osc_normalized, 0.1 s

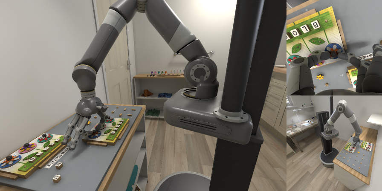R 456 281 50, 0 4 -100, 4 100 4, 21, tips 0 -24 157, 30 117 163, 0 20 160, -30 118 163. Base. Camera -38 593 401, 52 -79 -32, -84 -54 -5

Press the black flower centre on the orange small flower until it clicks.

[0.001, 0.001, 0.005, 0.000, 0.000, 0.000, 0.73, 0.000, 0.000, 0.000, 0.000, 0.012, -0.011, 0.000, 0.000, 0.000, 0.000, 0.000, 0.000, 0.000, 0.000, 0.000]
